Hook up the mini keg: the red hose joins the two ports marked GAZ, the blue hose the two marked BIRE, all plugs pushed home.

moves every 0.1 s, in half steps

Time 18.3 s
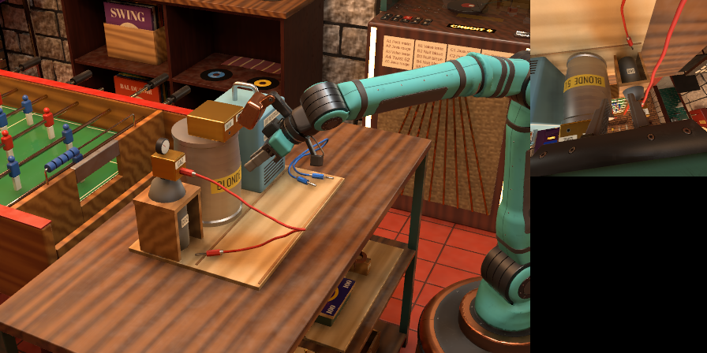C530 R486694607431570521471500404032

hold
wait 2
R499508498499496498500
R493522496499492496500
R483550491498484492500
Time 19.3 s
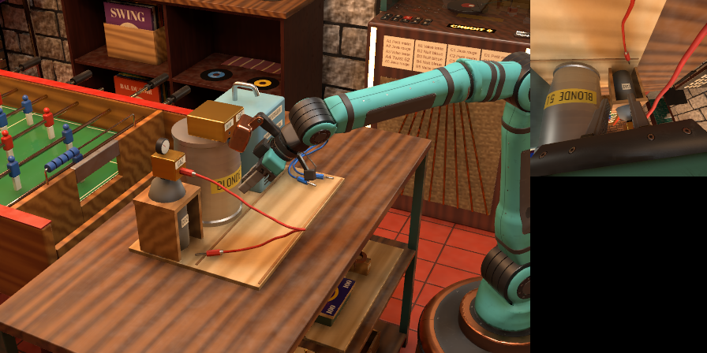C530 R481710605434575510485500401032

R456614478499480492500
R457608475497484492500
R460602473497488494500
R464584476498490496500
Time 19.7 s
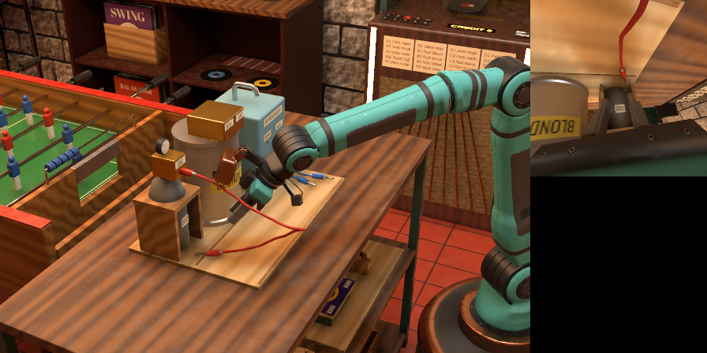C530 R473728601437578503495500400032

R471568479
R479548485
R486532488
R492516492
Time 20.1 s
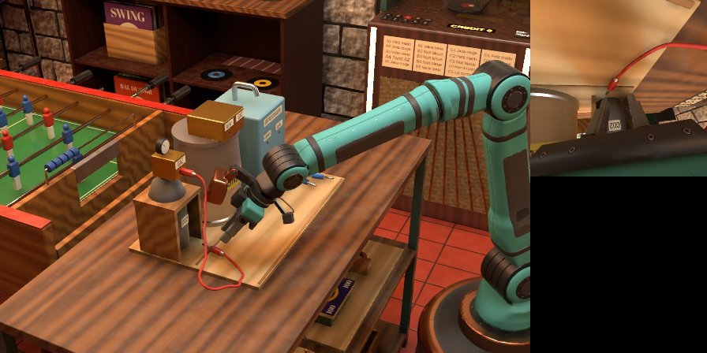C530 R469738598438578501498499400032

hold
hold
hold
hold
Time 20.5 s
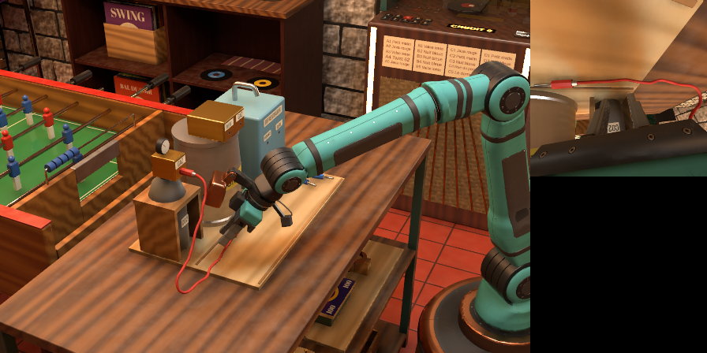C530 R468739597438578501498499400032

hold
hold
hold
hold
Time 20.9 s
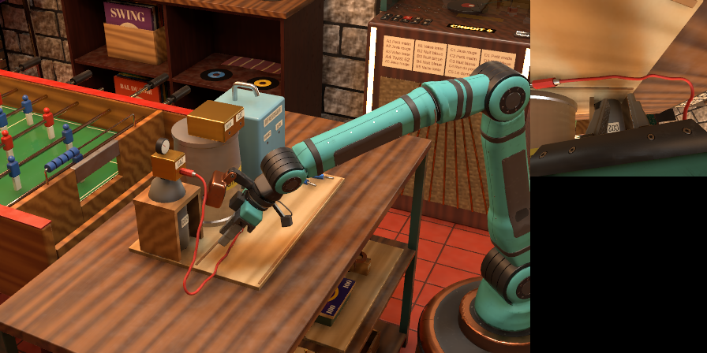C530 R468739597438578501498499400032

hold
hold
hold
hold
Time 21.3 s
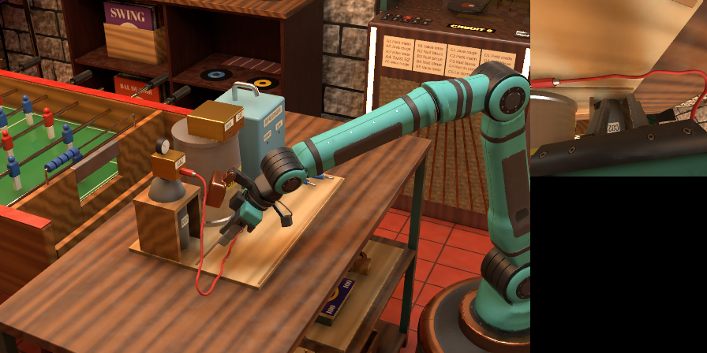C530 R468739597438578501498499400032

hold
hold
hold
hold
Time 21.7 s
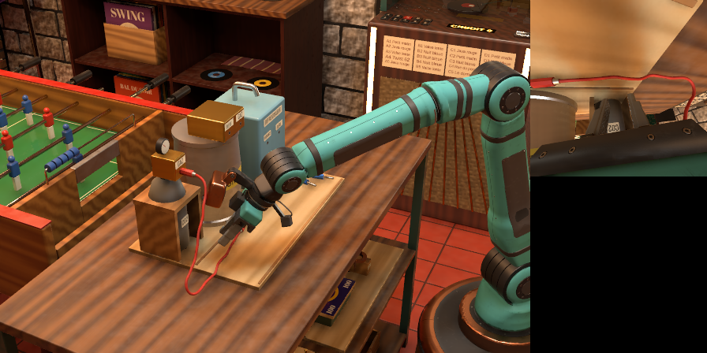C530 R468739597438578501498499400032

hold
hold
R504496504502504500500
R506496508502510500500
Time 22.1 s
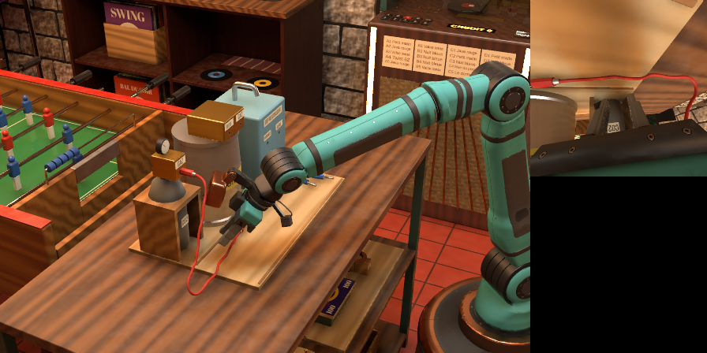C530 R468739597438578501497499400032

R508496514502524502500
R511496520502534504500
R512498525502544504500
R514498529502548504503
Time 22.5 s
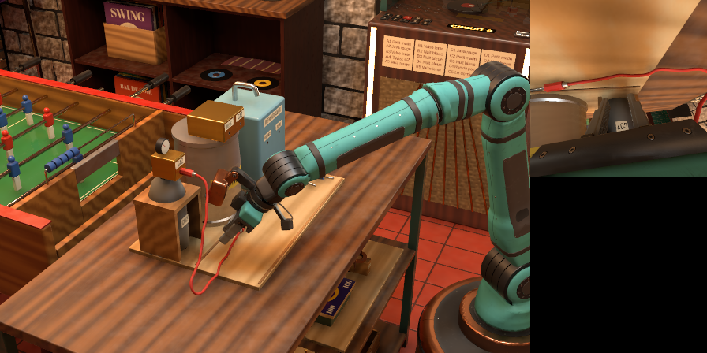C530 R470739600438577512482500402032

R514498530503550504500
R516496529503552505500
R516496528504552505500
R518496527504552505500
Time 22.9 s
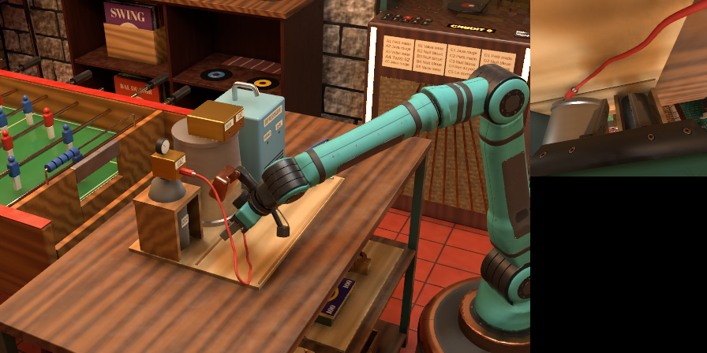C530 R471739605442576530455501411035

R517496529503550505500
R517496529503552505500
R516496530505552504500
R515496529504552502500
